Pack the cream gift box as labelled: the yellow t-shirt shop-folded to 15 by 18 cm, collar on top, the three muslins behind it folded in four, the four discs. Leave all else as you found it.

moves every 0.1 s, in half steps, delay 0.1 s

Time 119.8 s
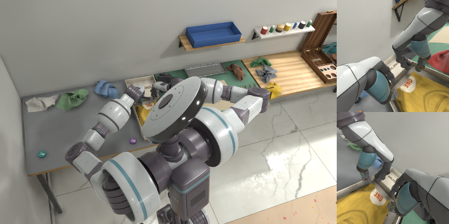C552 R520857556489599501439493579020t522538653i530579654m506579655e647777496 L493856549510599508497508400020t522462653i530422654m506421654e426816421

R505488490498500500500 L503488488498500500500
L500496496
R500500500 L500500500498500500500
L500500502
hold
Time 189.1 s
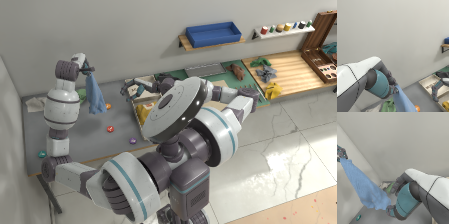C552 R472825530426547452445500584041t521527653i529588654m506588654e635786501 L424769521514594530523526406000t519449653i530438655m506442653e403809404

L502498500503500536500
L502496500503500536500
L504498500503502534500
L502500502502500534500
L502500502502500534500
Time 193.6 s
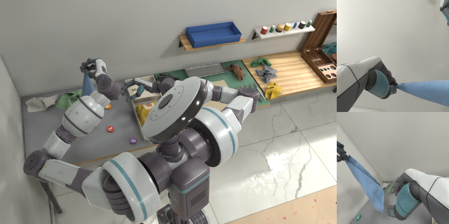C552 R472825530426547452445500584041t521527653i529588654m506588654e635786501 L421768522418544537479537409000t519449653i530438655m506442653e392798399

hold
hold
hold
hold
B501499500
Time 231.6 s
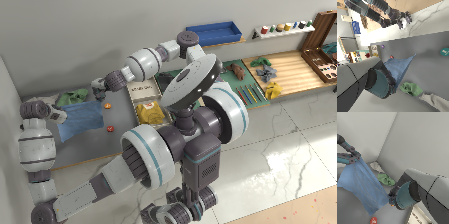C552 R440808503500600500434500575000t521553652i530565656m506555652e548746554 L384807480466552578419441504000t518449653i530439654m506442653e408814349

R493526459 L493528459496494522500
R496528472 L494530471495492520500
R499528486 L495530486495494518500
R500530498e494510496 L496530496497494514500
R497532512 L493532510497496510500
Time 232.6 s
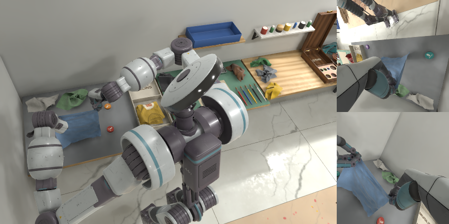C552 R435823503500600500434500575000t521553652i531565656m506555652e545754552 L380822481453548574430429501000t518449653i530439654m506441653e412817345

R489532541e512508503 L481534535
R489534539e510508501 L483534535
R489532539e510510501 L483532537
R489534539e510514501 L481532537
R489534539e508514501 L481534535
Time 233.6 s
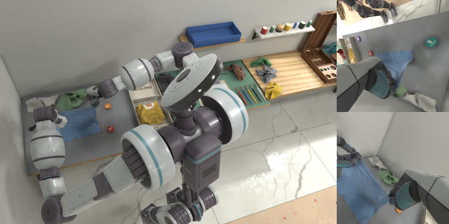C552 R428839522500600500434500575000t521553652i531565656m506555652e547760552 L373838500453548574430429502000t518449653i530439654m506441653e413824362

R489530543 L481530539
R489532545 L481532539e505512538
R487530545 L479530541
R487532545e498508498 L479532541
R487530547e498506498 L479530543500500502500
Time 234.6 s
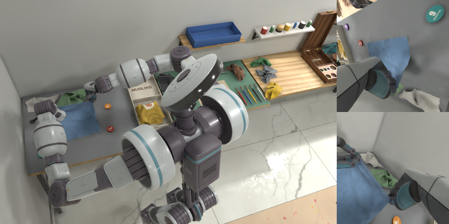C552 R419854544500600500434500575000t521553652i531565656m506555652e545767550 L364854522453548574430429502000t518449653i530439654m506441653e415827384

R491522541e494508496 L481522537
R496520532 L484518525
R499510520 L489508513
hold
hold
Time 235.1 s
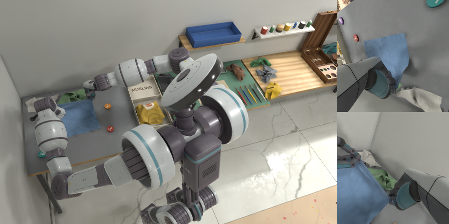C552 R417857549500600500434500575000t521553652i531565656m506555652e544768549 L362856527453548574430429502000t518449653i530439654m506441653e416827390

hold
hold
R506504494 L497502490
R509504483 L500504478
R512506469 L503506464
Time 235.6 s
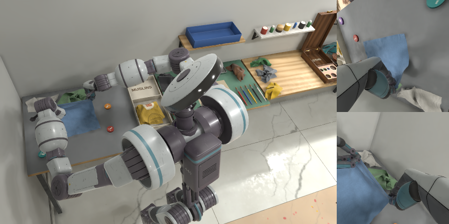C552 R418857548500600500434500575000t521553652i531565656m506555652e544769549 L363857525453548574430429502000t518449653i530439654m506441653e416827388

R515508461 L507508454
R517512455e502506500 L508508450
R517514455e500506500 L510512451
R517516455504500502500e504510498 L509514453498500500500
R519516455508500505500 L509516455496498498500
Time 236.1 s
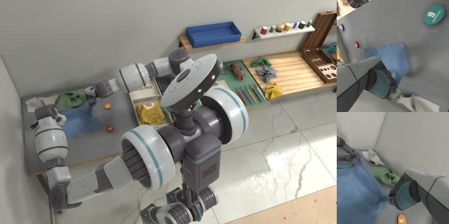C552 R420859537499600501434498575000t521553652i531565656m506555652e545771549 L366859514453548574430429502000t518449653i530439654m506441653e417829376

R523520458512500507500 L509514455494496496500
R523522458513500509500 L511518455494496496500e509504465
R523526458513500511500 L511520457494496496500
R521526457513500511500e507530492 L511522457494496496500
R521528457513500511500e503532490 L509522457492496495500
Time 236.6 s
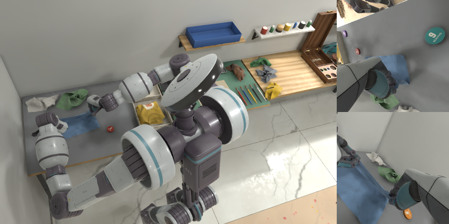C552 R425864526490599511435485574000t521553652i531565656m506555651e547778547 L369864503453553570427432502000t518449653i530439654m506442653e419829367

R521528459513500511500e501534488 L511524459492496493500
R518526467511500509500 L508522467494496496500
R514520477510500507500 L506518476496496498500
R509512489 L501510486
L498504494
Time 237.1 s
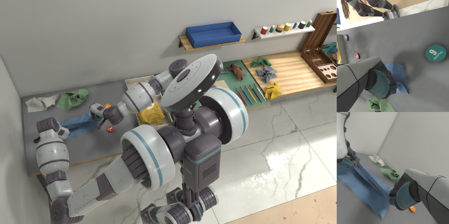C552 R427869518482596520436474572000t521553652i531565656m506555651e547785545 L372869496453558567424435502000t518450653i530439654m506442653e420830362

hold
hold
hold
R504502500 L496502496496504500500
R504504500 L499502492494508500500
R504506498 L499502488490512499500
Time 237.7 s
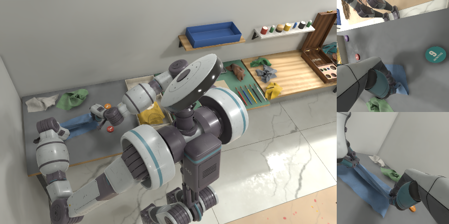C552 R427870518482597519436474572000t521553652i531565656m506555651e547785545 L372869495455559567424436505000t518450653i530439654m506442653e419829362

R504508498 L501502486488516499500
R504508496 L501502486486518501500
R504508496 L501502484486518501500
R504508496 L501504482486518499500
R504506498 L501502484486518499500
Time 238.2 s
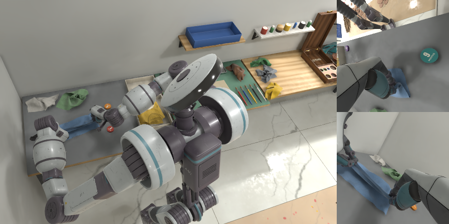C552 R428871517483597519436474572000t521553652i531565656m506555651e547787544 L374870491466567566426438525000t518450653i530439654m506442653e415825363

R504506498 L501504484486518499500
R506508498 L501502484486518499500
R506508498 L501502484486518499500
R504508498 L501502484486518499500
R504508498e496498498 L501504484486518499500
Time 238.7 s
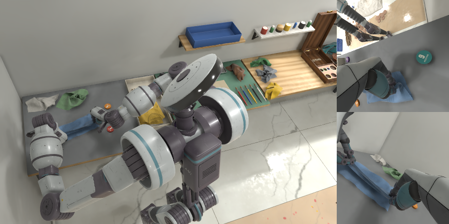C552 R428873515482597519436474572000t521553652i531565656m506555651e547788543 L376871488477574563430442542000t518450653i530439654m506442653e411821365

R504510496 L501502484486520501500
R504508498 L501502484486520501500
R506510498 L503504484486518499500
R506508500 L501502486488514499500
R506506500 L499502490490510501500
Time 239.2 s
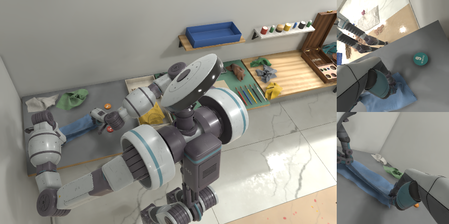C552 R429875514482597519436474572000t521553652i531565656m506555651e547788543 L378872485486580558437448557000t518450653i530439654m506442653e408818368

L499502492494506502500
hold
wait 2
Li498520491
Lt505480491i499510495m500500498
Lt503502499i500492500m500488501
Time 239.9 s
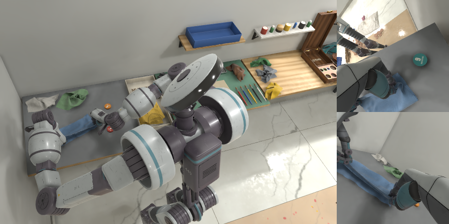C552 R429875514482597519436474572000t521553652i531565656m506555651e547789543 L378872484487581557438449559000t519450653i531439654m506442653e407817368

Lt503518501i499482501m500482501
Lt503521502i500480500m500480502
R502500502 L498500498t501517501i500483499m500486501
Lt500505500i500493500
Li500499500
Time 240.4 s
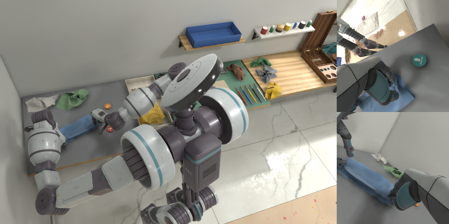C552 R429875514483597520436474572000t521553652i530565656m506555651e547789543 L377872484486581556438448559031t521469654i530416654m506418654e407817368

L500500500
Lt500499500
L500500498
L500500496
L500500496
L500500496
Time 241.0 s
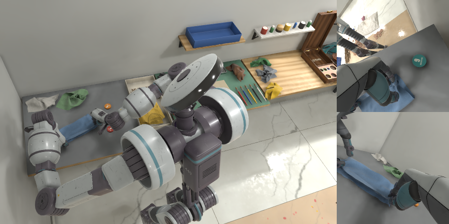C552 R429875514483597520436474572000t521553652i530565656m506555651e547789543 L377872483486581556438448559031t521468653i530416655m506417655e407817367

hold
hold
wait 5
L502490498e502504500
L502476494
L503462492
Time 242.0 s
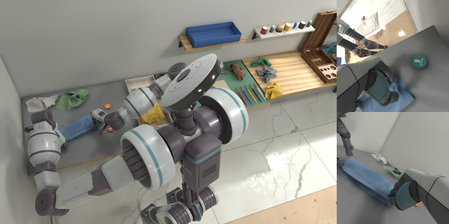C552 R429875514483597520436474572000t521553652i530565656m506555651e547789543 L378870482486581556438448559031t521468653i530416655m506417655e407817366

L503456490
L504462494502490498500
L504474496504480496500
L504480500504472496500
L504482500504468494500
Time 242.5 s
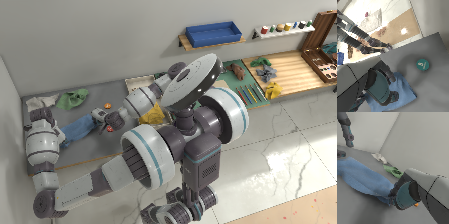C552 R429875514483597520436474572000t521553652i530565656m506555651e547789543 L378862481481581556431448551031t521468653i530416655m506417655e406816363

L504482502506464494500
L504486502506464494500
L504488504506464496500
L506486504506464496500e521522493
L506488506506464494500
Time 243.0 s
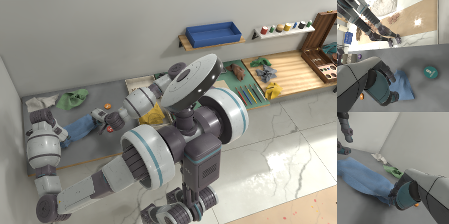C552 R429875514483597520436474572000t521553652i530565656m506555651e547789543 L379857482466579551416450521031t521468653i530416655m506417655e410820361

L508490507506464494500
L503490508508464497500
L505494508508464497500
L505496508506464494500
L505496510506466494500
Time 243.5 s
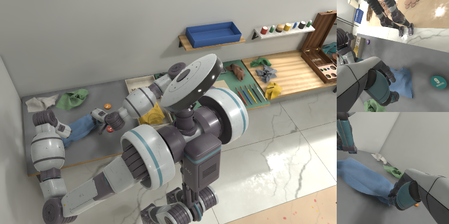C552 R429875514483597520436474572000t521553652i530565656m506555651e547789543 L379855483455578544412453493031t521468653i530416655m506417655e415825360

L505498510506472496500
L503500508504480498500
L500500504502488498500
hold
L500500500
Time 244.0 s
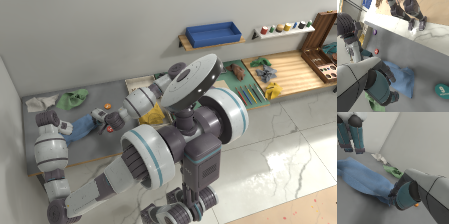C552 R429875514483597520436474572000t521553652i530565656m506555651e547789543 L380855484451578539413456478031t521468653i530416655m506417655e418828361

hold
hold
L502500498500494498500t500503500i500497500m500496500e510508503
L502500498502486496500t500506500i500494500m500494500
L506500498505478492500i500495500
L506500496505470490500
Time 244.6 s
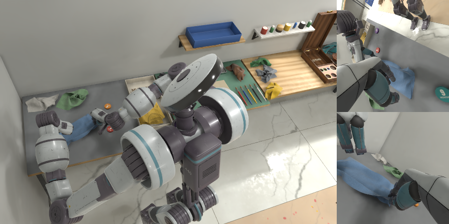C552 R429875514483597520436474572000t521553652i530565656m506555651e547789543 L380855484450579536414459470041t521472654i530412655m506412655e421830361

L506500496505468488500
L506500496505466488500
L506502496505466488500
L506502496505466488500e532526504
L506500498505466488500
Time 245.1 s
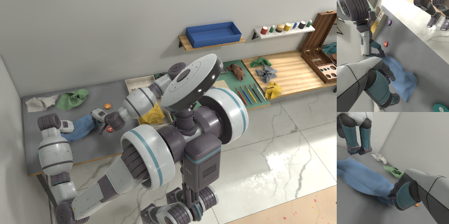C552 R429875514483597520436474572000t521553652i530565656m506555651e547789543 L382855483449583525423469444042t521473654i530411655m506411655e427835361

L508502497505466488500
L506502496505468488500
L506502496505468488500
L504502496505466488500
L506502496505466488500e539524511
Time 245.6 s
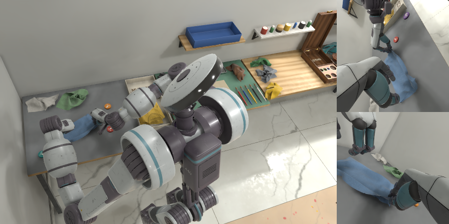C552 R429875514483597520436474572000t521553652i530565656m506555651e547789543 L384856481454588513442481421042t521473654i530411655m506411655e435840363

L506504496505466488500
L506502498505466488500
L504504496505466488500
L504502496505468488500
L504504496505468488500
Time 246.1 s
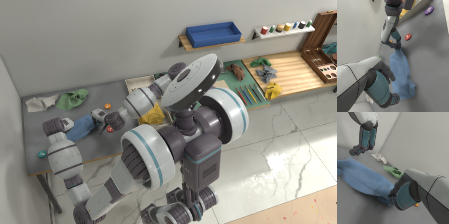C552 R429875514483597520436474572000t521553652i530565656m506555651e547789543 L385857480461592505463489408042t521473654i530411655m506411655e444846365

L504502496505466490500e541522517
L506504496505466490500
L506504496505466490500
L504504494507466490500
L504506494507466492500
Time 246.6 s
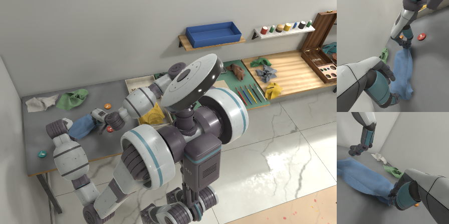C552 R429875514483597520436474572000t521553652i530565656m506555651e547789543 L387858479469595499491496401042t521473654i530411655m506411655e454851369

L504506494505466492500
L504506496505466492500e546518523
L504506496505466490500
L504508496505466490500
L504508496505466492500e528508506
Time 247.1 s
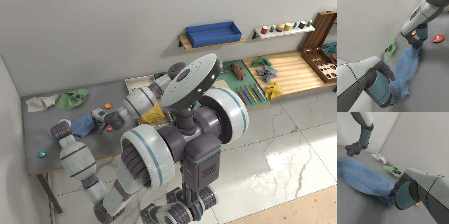C552 R429875514483597520436474572000t521553652i530565656m506555651e547789543 L388860477478598496520500402042t521473654i530411655m506411655e465855375

L504510494505466492500e517504491
L503510492507466492500e519504493
L504510494507466490500e518504495
L506512494505466490500e511502489
L504510494505466490500e499498482
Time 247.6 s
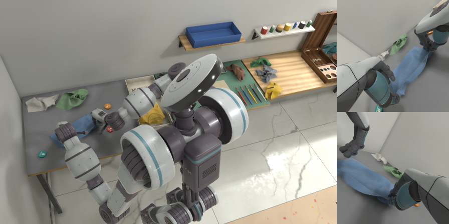C552 R429875514483597520436474572000t521553652i530565656m506555651e547789543 L390862476488599496548502413042t521473654i530411655m506411655e469856373

L502510494505466490500e501500484
L502512494507466492500e514504497
L504512494507466492500e516504499
L506512494505466490500e509502493
L502508494505472492500e497498490
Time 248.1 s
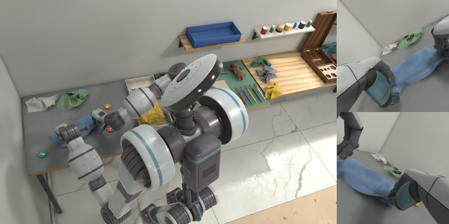C552 R429875514483597520436474572000t521553652i530565656m506555651e547789543 L391865474497600499572501431042t521473654i530411655m506411655e471856371

L500508494502480494500e497498492
Le498500494
L500500500500496500500
hold
hold
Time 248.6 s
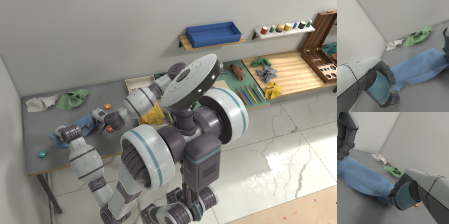C552 R429875514483597520436474572000t521553652i530565656m506555651e547789543 L391866474500600500579500438042t521473654i530411655m506411655e471856370

hold
L500506500
L500512500
L502522498
L502526498
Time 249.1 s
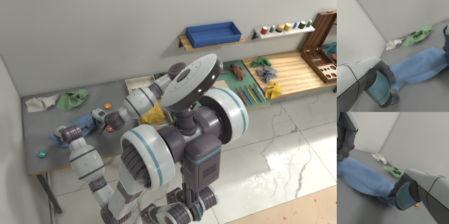C552 R429875514483597520436474572000t521553652i530565656m506555651e547789543 L391868474500600500578500438042t521473654i530411655m506411655e471856370

L502530496
L502528496
L502530496
L502528498
L500524498
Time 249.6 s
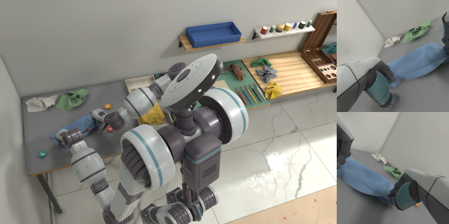C552 R429875514483597520436474572000t521553652i530565656m506555651e547789543 L392876473500600500578500438042t521473654i530411655m506411655e474857367

L500518498
hold
hold
hold
hold
L500504502t500496500i500501500m500502500
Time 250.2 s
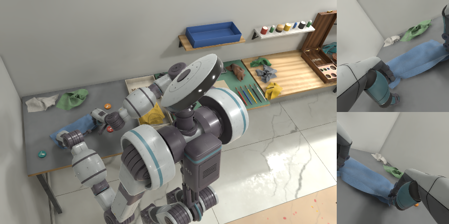C552 R429875514483597520436474572000t521553652i530565656m506555651e547789543 L392877473499600500578501438042t521473654i530411654m506411655e475857367

L498504502t500492500i500504500m500505500
L496504504m500505500
L494504504t500494500i500504501m500505500
Lt500495500i500504501m500505500
L496506502t500495500i500505500m500505500
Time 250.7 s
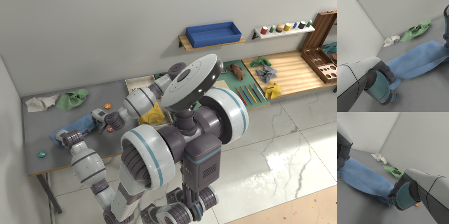C552 R429875514483597520436474572000t521553652i530565656m506555651e547789543 L391877474499600500578501438027t521465654i530417655m506418655e474857368

L496506502t500495500i500506500m500505500
L496506504t500495500i500506500m500505500
L496506504t500494500i500506500m500505500
L496506504t500494500i500506500m500505500
L496506504t500494500i500506500m500505500
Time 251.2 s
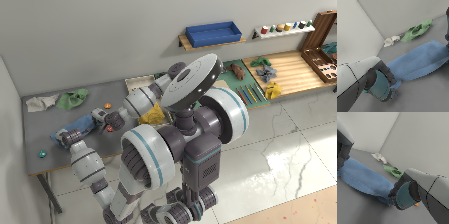C552 R429875514483597520436474572000t521553652i530565656m506555651e547789543 L390877475499600500578501438011t521458654i530426655m506426655e473857369

L496506504t500494500i500506500m500505500
L496506502t500494500i500506500m500505500
L496506502t500493499i500506500m500506500
Lt500492499i500506500m500506500
Lt500493499i500506499m500506499
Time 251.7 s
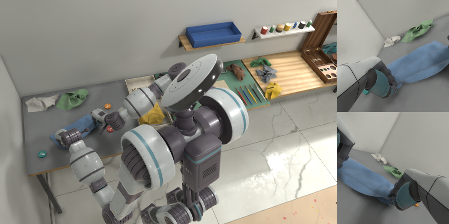C552 R429875514483597520436474572000t521553652i530565656m506555651e547789543 L389877475499600500578501438000t521451654i530435655m506435655e473856369

Lt500496499i500503499m500501499
Lt501484494i499511496m500505497
Lt503473489i499518493m500508496
Lt504465484i499523489m501511494
Lt505467485
Li498521490
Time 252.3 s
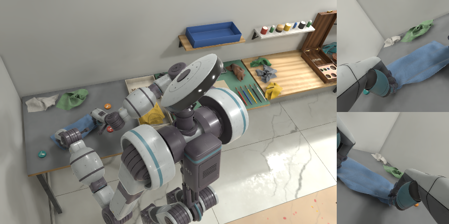C552 R429875514483597520436474572000t521553652i530565656m506555651e547789543 L389877475499600500578500438000t520447653i529437655m506436654e473856369

hold
hold
L498500500500504500500
L494494502500508500500
L490484505500512500500
L487474507500516500500
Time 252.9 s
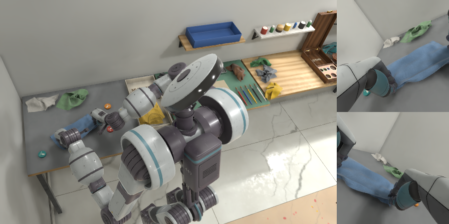C552 R429875514483597520436474572000t521553652i530565656m506555651e547789543 L388875476499600500574501433000t520447653i529437655m506436654e470856369

L487468507500518498500
L487468507500518498500
L485470509500518500500
L485470507500518500500
L487474507500516500500
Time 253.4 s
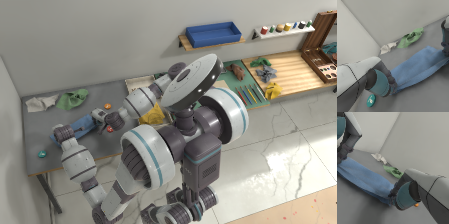C552 R429875514483597520436474572000t521553652i530565656m506555651e547789543 L385868478499600500564500423000t520447653i529437655m506436654e459853368

L490480505500512498500
L496490502
L498494500500502500500
hold
hold
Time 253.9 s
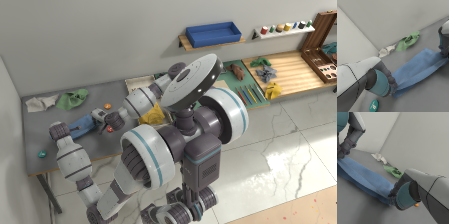C552 R429875514483597520436474572000t521553652i530565656m506555651e547789543 L383865479500600500560500420000t520447653i529437655m506436654e456851368

R496490504 L494496504500502500500
R489480509498500498500 L487492509500506500500
R481468519496500496500e491472509 L477488516500508500500
R476462522496498496500e489464511 L472486522500510500500
R472458528496498496500e489462513 L468484524500512500500
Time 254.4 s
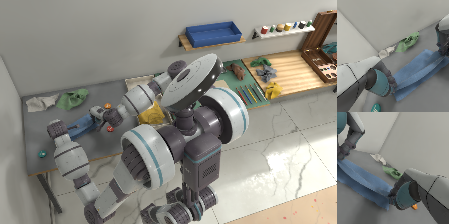C552 R426869517485597518435476572000t521553652i530565656m506555651e545784544 L380863481500600500556500417000t520447653i529437655m506436654e451850370

R474460528494498496500e491466511 L468482526500514500500
R474466530494498496500e491470509 L470486528500512500500
R472468532496498498500e491470507 L470484530502512500500
R471474534496496498500 L470486532500512500500
R471478534496496496500 L468488532500512500500
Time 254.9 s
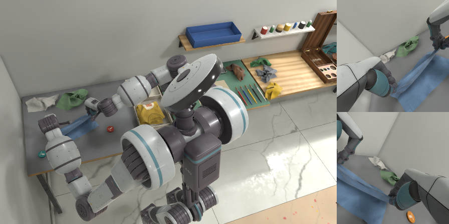C552 R419861524487598514433481572000t521553652i530565656m506555651e543777546 L372859489500600500546500411000t520447653i529437655m506436654e441845377

R471482536494496496500 L469488534500512500500
R469482538494496496500 L469488536502512500500
R469484540496496496500e484476501 L467488538502512500500
R469486542496496496500e482476499 L467488540500512500500
R469490544496496496500e482478499 L467490540500514500500
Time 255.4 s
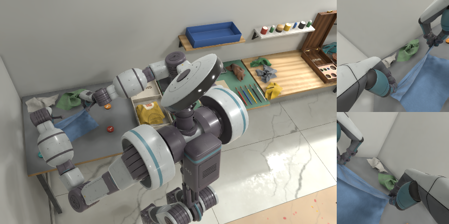C552 R411857534491599509430487570000t521553652i530565656m506555652e539771547 L364856498500600500536500407000t520447653i529437655m506436654e432840386

R469492546496496496500e482484497 L469490540500514500500
R475498538496498498500e484490497 L473494534500510500500
R480496529498498498500 L480494529500506502500
R491498515 L491498515
L498500504502502500500
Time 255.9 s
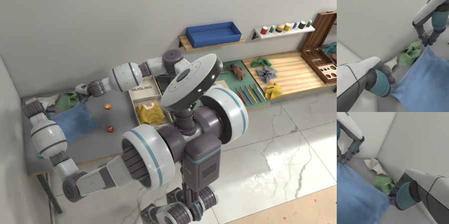C552 R405856542494600507428491569000t521553652i530565656m506555652e535768546 L359854506500600499529500404000t520447653i529437655m506436654e426835394

L500500498
hold
hold
hold
R507504492 L505504492
R513506485502500502500 L511506485504498502500
